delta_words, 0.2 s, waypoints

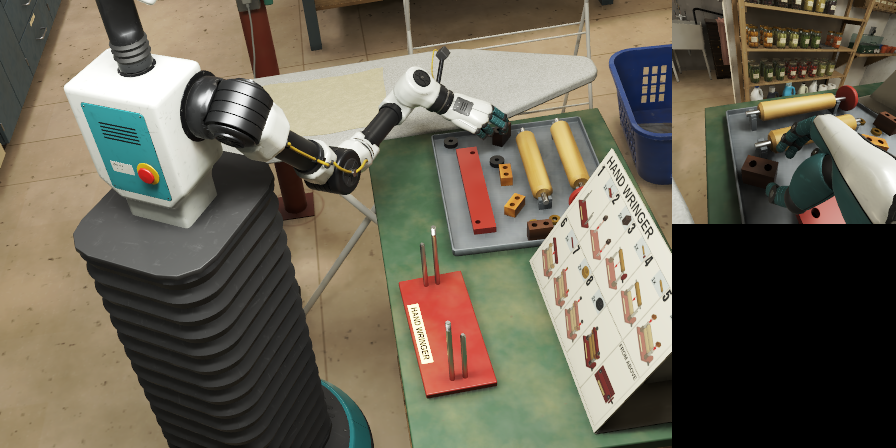R 199 1222 1655, 43 84 34, 78 -15 -61, 40, tips 15 19 124, 24 74 125, 6 75 125, -10 40 66, -21 39 60. Base. Camera 1291, -9 66 74, 99 14 0

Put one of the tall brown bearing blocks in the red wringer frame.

R right 1 down 2 tipaway 0 close 1t500500500i500499501m500500500r500500500l500500500 B500500500
